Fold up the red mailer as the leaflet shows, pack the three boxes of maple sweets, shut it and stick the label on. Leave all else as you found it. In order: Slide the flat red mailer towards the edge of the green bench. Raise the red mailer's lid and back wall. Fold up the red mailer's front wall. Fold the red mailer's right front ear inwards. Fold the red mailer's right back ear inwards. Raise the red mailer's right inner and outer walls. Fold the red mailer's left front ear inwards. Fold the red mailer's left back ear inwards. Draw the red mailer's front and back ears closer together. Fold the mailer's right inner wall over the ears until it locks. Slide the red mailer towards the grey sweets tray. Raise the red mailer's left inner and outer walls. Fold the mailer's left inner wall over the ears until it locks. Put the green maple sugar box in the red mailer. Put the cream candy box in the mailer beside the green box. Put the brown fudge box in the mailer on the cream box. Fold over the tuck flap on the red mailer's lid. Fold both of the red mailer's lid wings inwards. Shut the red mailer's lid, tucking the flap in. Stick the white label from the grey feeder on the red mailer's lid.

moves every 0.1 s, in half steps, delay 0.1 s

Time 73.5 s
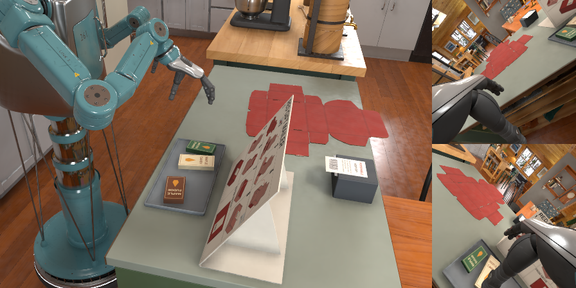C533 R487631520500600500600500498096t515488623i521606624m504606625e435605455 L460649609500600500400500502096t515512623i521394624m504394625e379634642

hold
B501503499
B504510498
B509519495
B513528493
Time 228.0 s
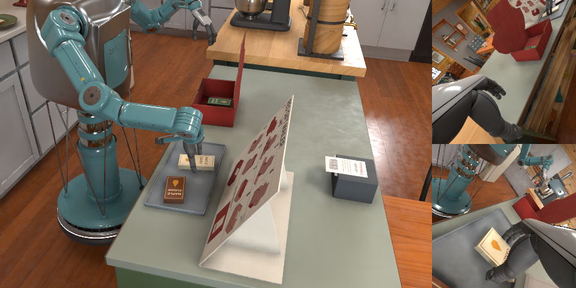C533 R491675501514599500503500600074t515502625i521591625m504591626e424628503 L491645691500600500421500561075t515498624i521408626m504408625e424640735

hold
R498500499
Ri500498500m500497500
R500500500t500502500i500495500m500495500
Rm500495500
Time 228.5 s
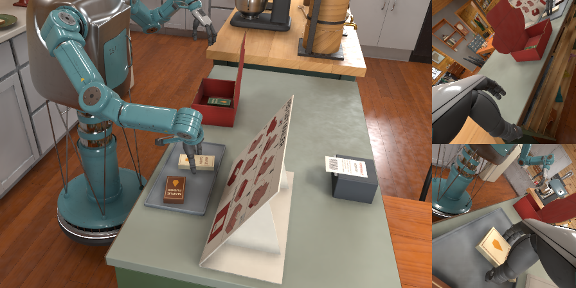C533 R491675501514599500503500600074t515501625i521591625m504590625e423628503 L491645691500600500421500561075t515498624i521408626m504408625e424640735

Rt500502500i500495500m500495500
Rt500503500i500495500m500495500
Ri500495500m500495500
Ri500495500m500495500
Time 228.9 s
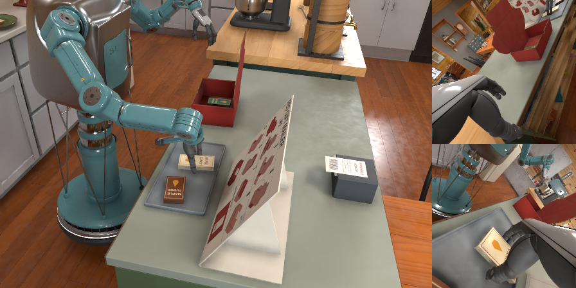C533 R491675501514599500503500600065t515504625i521585625m504584625e424628503 L491645691500600500421500561075t515498624i521408626m504408625e424640735

Rt500503500i500495500m500495500
Ri500495500m500495500
Rt500503500i500495500m500495500
Rt500503500i500495500m500495500
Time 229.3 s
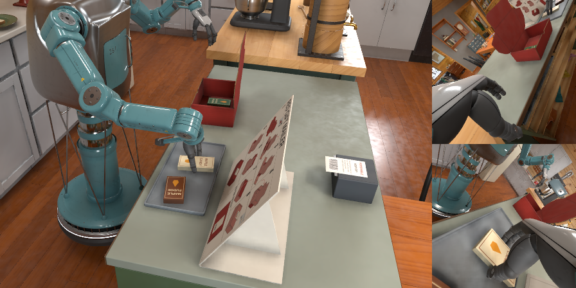C533 R491675501514599500503500600057t515507625i521579625m504579625e424628503 L491645691500600500421500561075t515498624i521408626m504408625e424640735

Rt500499500i500499500m500499500
Rt500504500i500498500
Rt500510499i500495499m500498499
Rt500513499i500494499m500497499
Ri500493499m500496499
Rt501513499i499491499m500493499
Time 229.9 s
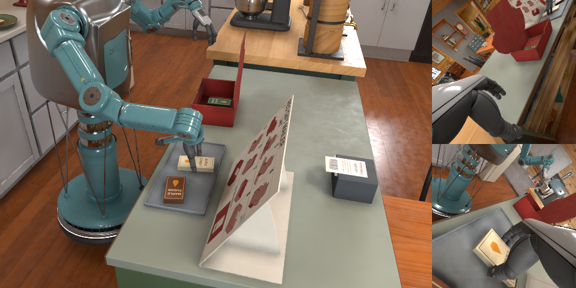C533 R491675501514599500503500600053t515509624i521577625m504577625e424628503 L491645691500600500421500561075t515498624i521408626m504408625e424640735

hold
hold
Rm500495499
hold
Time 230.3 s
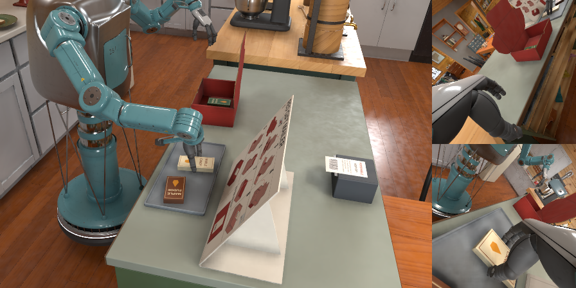C533 R491675501514599500503500600053t515508624i521576625m504576625e424628503 L491645691500600500421500561075t515498624i521408626m504408625e424640735

hold
hold
hold
R500498500
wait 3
R500478500
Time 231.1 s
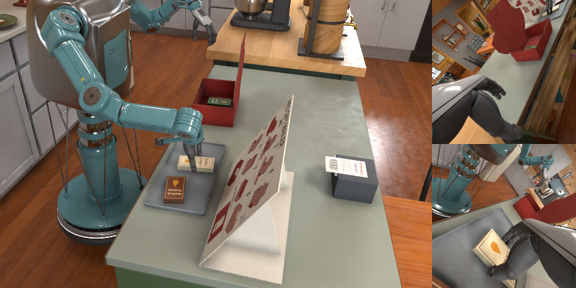C533 R491675501514599500503500600053t515508624i521576625m504576625e424628503 L491645691500600500421500561075t515498624i521408626m504408625e424640735

R500454500
R500432500t499513500
R500420504
R502416525
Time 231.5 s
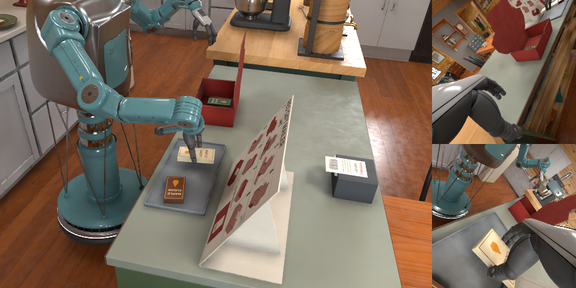C533 R491663501514599499503500600053t515508625i521576625m504576625e423624501 L491645691500600500421500561075t515498624i521408626m504408625e424640735

R506424553500502500500e499490493
R509452580
R513478597500504500500
R514492606502504501500
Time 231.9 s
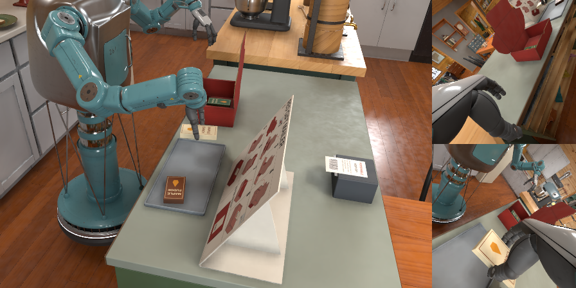C533 R493652513514599499504501600053t514508625i521576625m504576625e423624501 L491645691500600500421500561075t515498624i521408626m504408625e424640735

R513494608502504501500
R513494608502504501500
R514494606501504498500
R514492606501504498500
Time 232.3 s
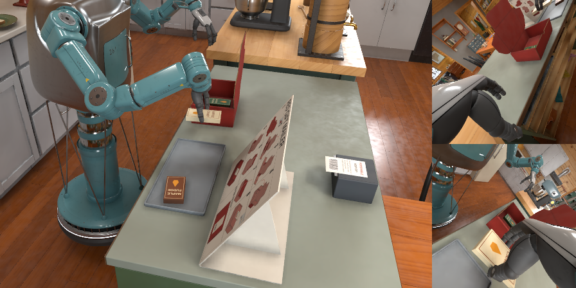C533 R496650536514599498508501600053t514508625i521576625m504576625e426629506 L491645691500600500421500561075t515498624i521408626m504408625e424640735

R512492605502504501500
R514492606502504501500
R514494606500504500500
R513492608501504498500
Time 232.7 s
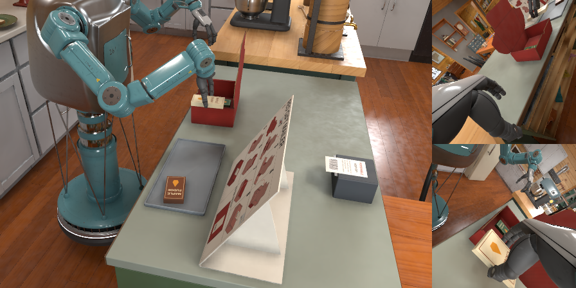C533 R499649558513599498511500599053t514508625i521576625m504576625e433632514 L491645691500600500421500561075t515498624i521408626m504408625e424640735

R512492605501504498500
R511494592
R509494576500502500500
R505496544
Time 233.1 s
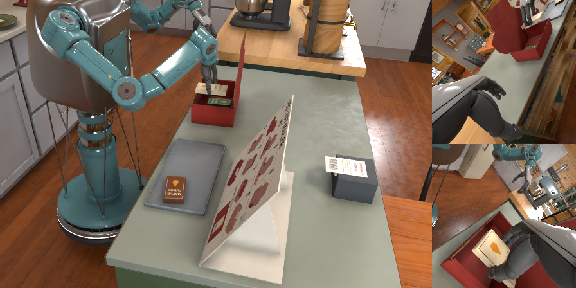C533 R502648579514599498513501599053t514508625i521576625m504576625e440633525 L491645691500600500421500561075t515498624i521408626m504408625e424640735

hold
R500500500t501514499i500492499
hold
hold
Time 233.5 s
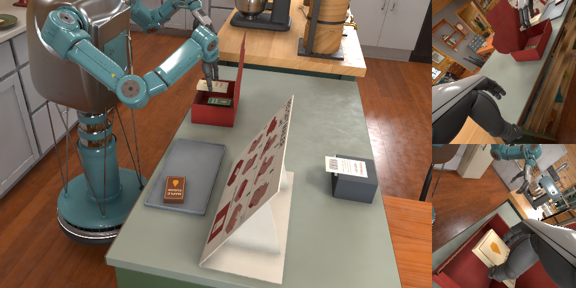C533 R502647583514599498514501599053t514508625i521576625m504576625e442632528 L491645691500600500421500561075t515498624i521408626m504408625e424640735

R510522496
R522544494
R521562496
R514568497
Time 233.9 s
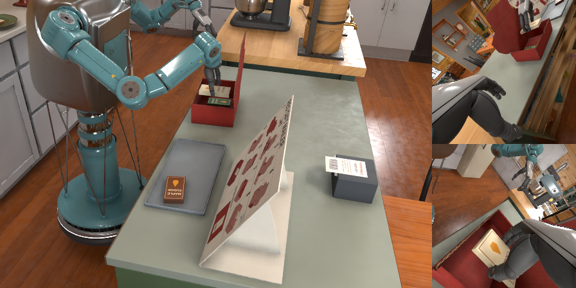C533 R505653582514599498514500599053t515508625i521576626m504576625e441633529 L491645691500600500421500561075t515498624i521408626m504408625e424640735

R507570499
R503566499
R500554500
R500540500
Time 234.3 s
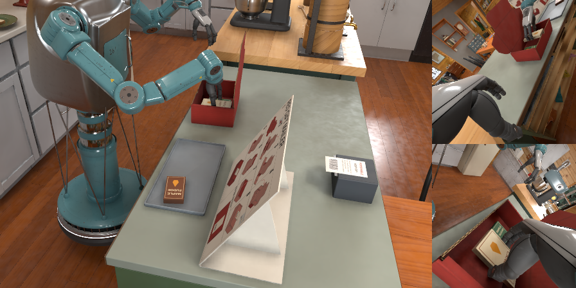C533 R507669582514599498514500599053t515508625i521576626m504576625e438640531 L491645691500600500421500561075t515498624i521408626m504408625e424640735

R500530500
R500526500
R500516500
hold
